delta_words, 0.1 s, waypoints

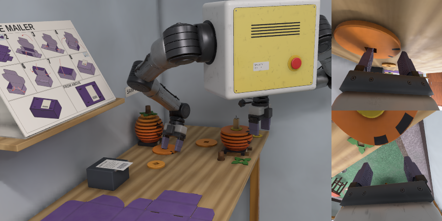R 367 469 1496, 0 100 0, 69 0 72, 78. L -3 569 1603, -27 88 -38, 82 0 -58, 61. Base. Camera 592, -1 24 97, 100 5 0

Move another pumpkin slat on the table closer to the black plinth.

R right 0 tipaway 0 L up 1 tipaway 0 close 18 B500500500
